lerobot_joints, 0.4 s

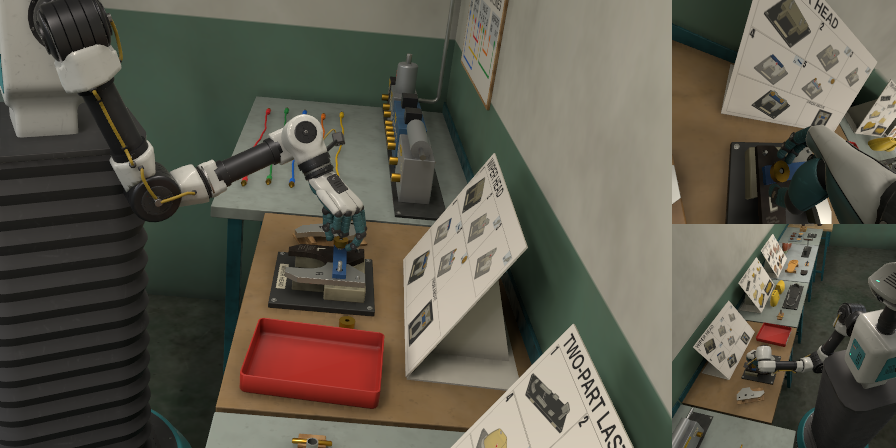R joints 17 -1 94 -32 -91 56, 481 -315 82, 0 1 -100, 47 -88 -1, 37, tips 15 21 124, 24 73 125, 6 72 125, -10 40 66, -21 39 60. Torso joints 435. Base. Camera -192 -1529 764, 43 80 -42, 89 -44 9
{"j1.pos": 16.8, "j2.pos": -0.6, "j3.pos": 94.0, "j4.pos": -32.2, "j5.pos": -90.9, "j6.pos": 55.9, "grip.pos": 38, "thumb_x.pos": 14.8, "thumb_y.pos": 20.6, "thumb_z.pos": 124.1, "index_x.pos": 23.6, "index_y.pos": 72.7, "index_z.pos": 125.3, "middle_x.pos": 6.2, "middle_y.pos": 72.2, "middle_z.pos": 124.8, "ring_x.pos": -9.7, "ring_y.pos": 40.5, "ring_z.pos": 65.6, "little_x.pos": -21.0, "little_y.pos": 38.8, "little_z.pos": 59.6, "t1.pos": 434.6, "forward.pos": 0.0, "left.pos": 0.0, "turn_left.pos": 0.0}

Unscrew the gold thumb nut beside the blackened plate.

{"j1.pos": 30.8, "j2.pos": -2.6, "j3.pos": 71.3, "j4.pos": -39.7, "j5.pos": -111.3, "j6.pos": 98.3, "grip.pos": 17, "thumb_x.pos": 14.9, "thumb_y.pos": 28.7, "thumb_z.pos": 124.1, "index_x.pos": 23.6, "index_y.pos": 64.6, "index_z.pos": 125.4, "middle_x.pos": 6.2, "middle_y.pos": 64.9, "middle_z.pos": 124.8, "ring_x.pos": -9.7, "ring_y.pos": 40.0, "ring_z.pos": 65.8, "little_x.pos": -20.7, "little_y.pos": 38.8, "little_z.pos": 59.7, "t1.pos": 434.6, "forward.pos": 0.1, "left.pos": 0.0, "turn_left.pos": 0.0}
